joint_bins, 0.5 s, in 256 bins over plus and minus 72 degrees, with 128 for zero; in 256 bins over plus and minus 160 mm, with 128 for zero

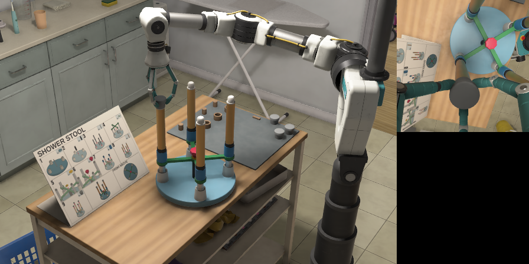R joints 98 21 -85 48 -87 102 74, 672 -114 383, -3 4 -100, -69 72 5, 30, tips 0 -19 196, 19 12 197, -19 12 198. Torso joints 475. Base. Camera 316 1627 1383, 10 -84 -54, -99 -12 0

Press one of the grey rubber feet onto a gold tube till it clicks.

130 128 129 129 129 130 129 65 128 128 128 128 128 128 128 128 128 128 128 128 128
